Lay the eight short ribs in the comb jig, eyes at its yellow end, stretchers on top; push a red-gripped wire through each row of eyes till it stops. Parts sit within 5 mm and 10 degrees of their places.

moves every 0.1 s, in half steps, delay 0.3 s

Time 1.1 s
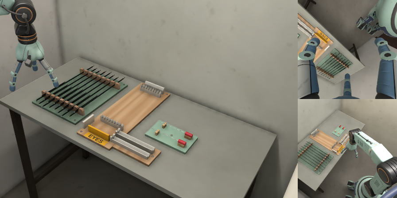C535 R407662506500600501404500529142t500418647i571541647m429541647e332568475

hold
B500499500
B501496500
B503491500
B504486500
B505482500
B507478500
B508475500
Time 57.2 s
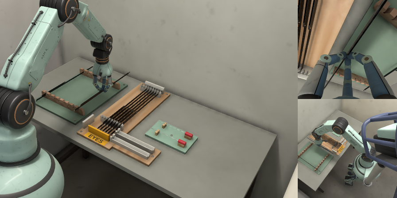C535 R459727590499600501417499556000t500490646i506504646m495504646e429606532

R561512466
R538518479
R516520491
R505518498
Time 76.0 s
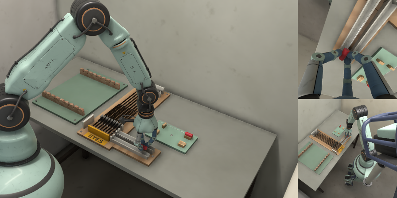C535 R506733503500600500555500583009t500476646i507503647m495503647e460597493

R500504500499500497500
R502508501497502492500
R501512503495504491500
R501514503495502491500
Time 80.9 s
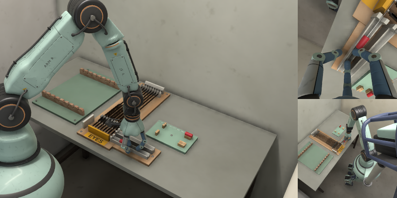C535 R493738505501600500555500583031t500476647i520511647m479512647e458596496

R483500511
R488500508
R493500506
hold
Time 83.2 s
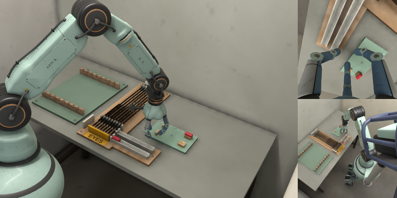C535 R517727518500600500555500583040t500472647i524514646m476514647e460600498

R596500535
R590500533
R581504530
R558514521
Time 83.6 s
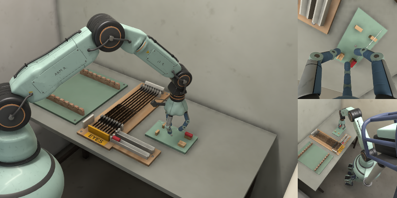C535 R539727525499600500555500584040t500472647i524514646m476514647e471613500

R538526513
R521538506
R507542503
R502538501
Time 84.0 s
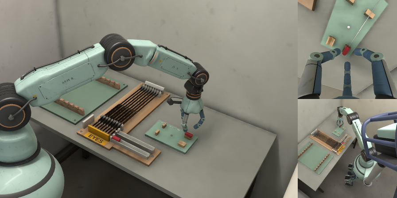C535 R554729530499600500555500584040t500472647i524514646m476514647e479631501

R500528500
R500518500
hold
hold
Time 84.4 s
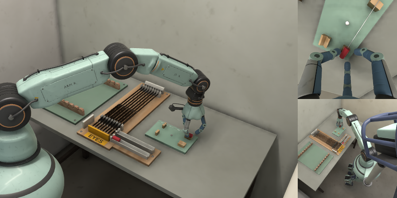C535 R556738531500600500555500584040t500472647i524514646m476514647e481639502

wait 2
R501500503t500505500i496498500m505497500
hold
Rt500501500i496498501m505497500
R500500500t500500499i496497500m505497499
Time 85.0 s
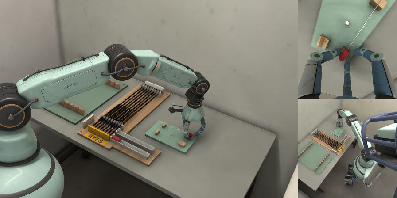C535 R556739531500600500555500584040t500472647i524514646m476514647e482641502

Ri496497500m505497500
Ri495497500m505497500
Ri496497500m504497500
Ri495497500m505497500
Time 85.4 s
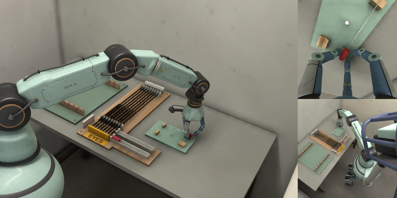C535 R556739531500600500555500584032t500473647i520512647m481511647e482641502

Ri495497500m505497500
Ri495497500m505497500
Ri495497500m505497500
Ri495497499m506497499
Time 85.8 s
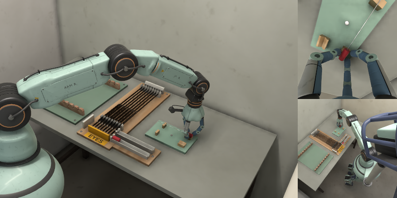C535 R556739531500600500555500584023t500473647i514508647m487507647e482641502

Ri494497499m506497499
Ri494497499m505497499
Rt500502499i497498498m504497497
Rt500506498i493496495m508495494
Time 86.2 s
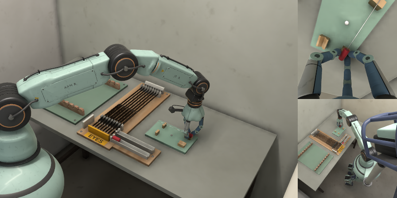C535 R556739531500600500555500584016t500473647i509506647m491505648e482641502

hold
R500500500i493496496
R500496500t500505498i493495495m508494495
R500488500t500506498i492494495m509494495
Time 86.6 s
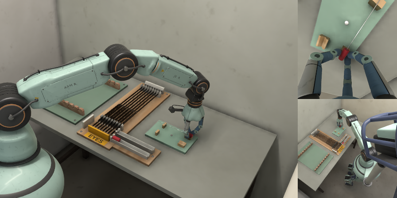C535 R556739531500600500555499584012t500474646i507504647m494504647e482641502

R498478499t500506498i491494494m510493494
R491464494t500507498i490494494m511493494
R480458492
R457468483
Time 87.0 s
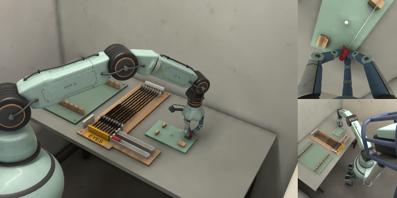C535 R556738531500600500555500584010t500476645i506504646m495504646e482640502

R435486474m510494493
R422494469
R418498468
R418500468
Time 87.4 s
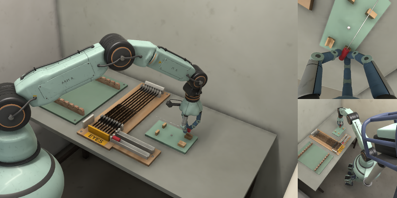C535 R551730529500600501555499584009t500475646i507503646m495503646e478629501

R416500467
R419500466
R421500467
R432504465
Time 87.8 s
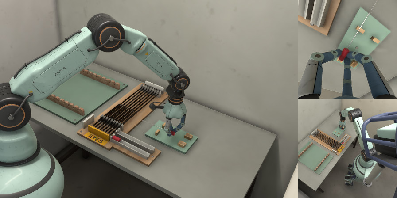C535 R533730522501600501555499584009t500475646i507503646m495503646e470612500

R448506462
R467508468
R483508478
R492504488
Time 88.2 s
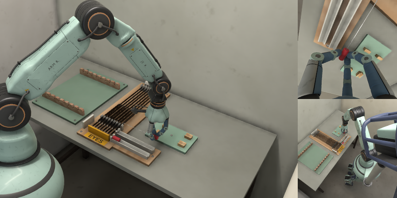C535 R516730515501600501555499583009t500475646i507503646m495503646e462601498

hold
hold
hold
R499504502499502497500
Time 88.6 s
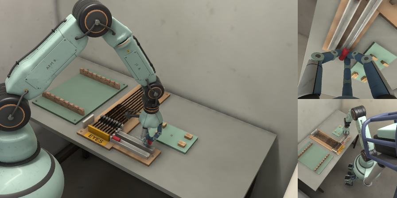C535 R511732510500600500555499583009t500475646i507503646m495503646e461599496

R499508502497504492500
R499512502497504492500
R501514503498502495500
R502516501
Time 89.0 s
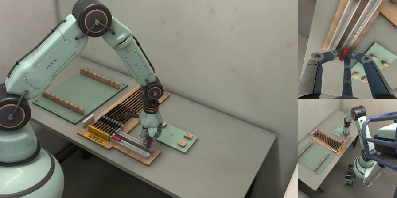C535 R512732510502600500556499583009t500475646i507503646m495503646e461599496

R500514500498500499500t500506498i492496495m508496495
Rt500502500i497499499m503499499
Rt500499500i501501500m499500500
R501500498t500497500i503502500m497501500
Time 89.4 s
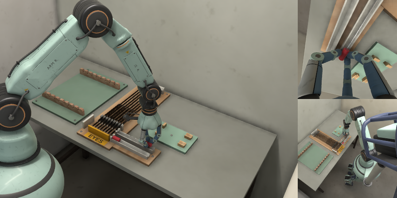C535 R512735510505600498557499582009t500475646i507503646m495503646e461601498

Rt500495500i504502500m496502500
R500500500t500494500i512507500m487508500
Rt500498500i512508500m487508500
Rt500503500
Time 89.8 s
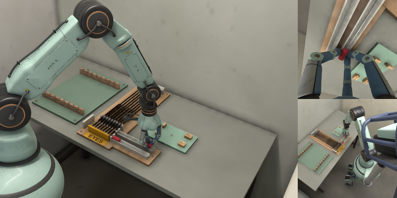C535 R512736510505600497557499582014t500472646i509504646m493504646e462601498

Rt500507500
Rt500507500i501501501
R499498497
R497498497
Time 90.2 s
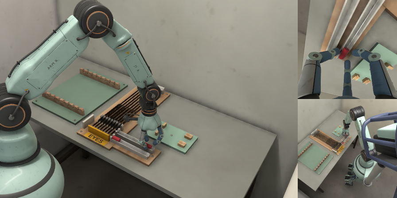C535 R512736510505600497557499582033t500471646i520511646m481511646e462601498

R497498497
R498498495
R498496495
R497498497
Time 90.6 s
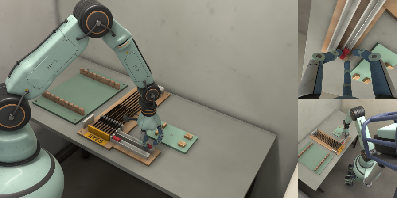C535 R511736510505600497557499582031t500477646i521512647m480512646e462601498

hold
hold
hold
R511500494
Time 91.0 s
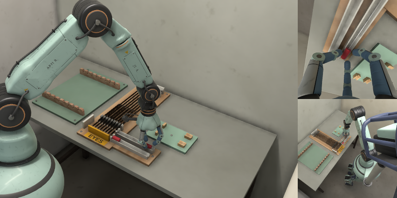C535 R511735509505600497557499582031t500477646i521512647m480512646e461600497

R524500484501500503500
R541500471504498506500
R553500463504496506500
R541502462505498504500
R518504466503500503500
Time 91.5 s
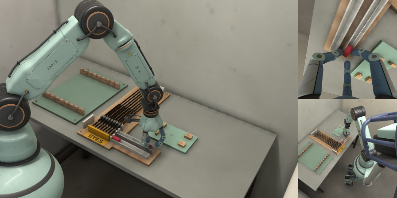C535 R514735506504600498557499582031t500477646i521512647m480512646e463601496

R497504480
R483506493
R479504505
R479502511
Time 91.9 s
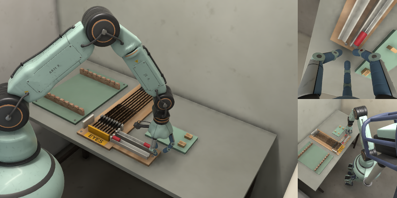C535 R521736499500600501556499583031t500477646i520512647m480512646e468604490

R474500518
R468500522
R466500521
R466500521
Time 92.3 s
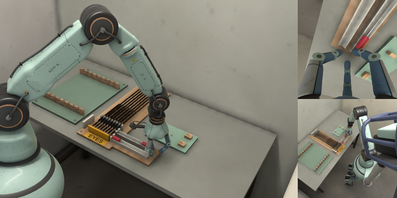C535 R516736500501600501556499583031t500477646i520512647m480512646e467603491

R468500522500498500500
R468500522
R466500521
R465500523
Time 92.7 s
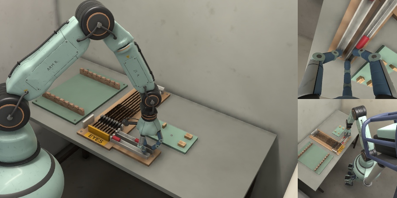C535 R509736505501600501556499583031t500477646i520512647m480512646e463601494

R468500522
R468500522
R466500521
R468500522
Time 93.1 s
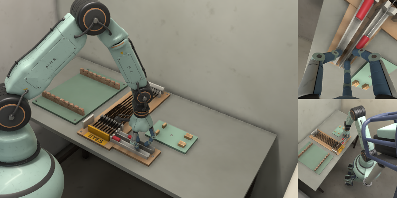C535 R502736510501600501555499583031t500477646i520512647m480512646e460599497

R472500517
R479500515
R483500511
R486500508
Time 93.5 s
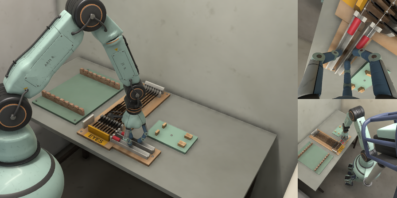C535 R495736514501600501555499583031t500477646i520512647m480512646e456597501

R493500506
hold
R500500500
Ri502500500
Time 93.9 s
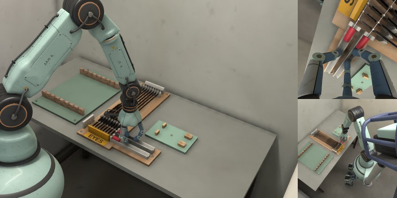C535 R491736517501600501555499583030t500477646i519512646m480512646e454596502

R501498498
R506490496
R513476490t500494500i507503500m495503500
R527458476t500482500i515509500m485509500
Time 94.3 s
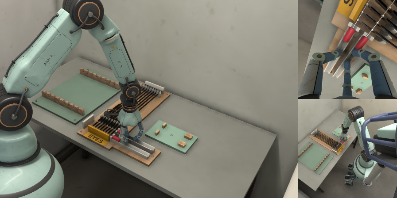C535 R491736517500600501555499583030t500477646i519512646m480512646e454596502

R536444463
R546434449
R549432440
R547436441m498501500
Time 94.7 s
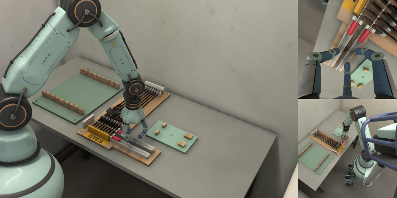C535 R495729513501600501555499583052t500465647i529517647m471517646e453593499

R542442448
R530460462
R518476477
R508488490
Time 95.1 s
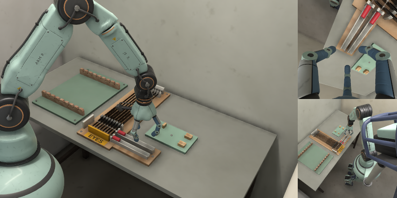C535 R505715500501600501555499583066t500459646i535520646m465521646e450587489

hold
hold
hold
hold
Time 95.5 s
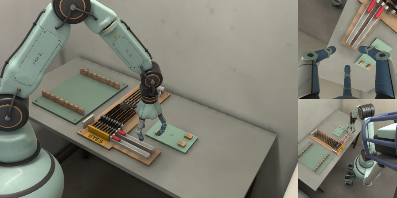C535 R509710496501600501555499583066t500459646i535520646m464521646e449585486

hold
hold
hold
hold
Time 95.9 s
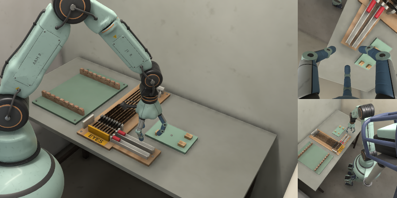C535 R509710496501600501555499583066t500459646i535520646m464521646e449585486

hold
hold
hold
hold
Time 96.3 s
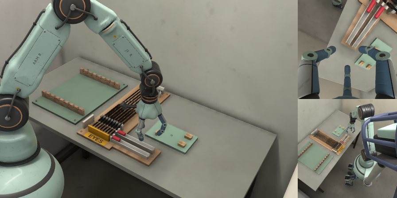C535 R509710496501600501555499583066t500459646i535520646m464521646e449585486

done
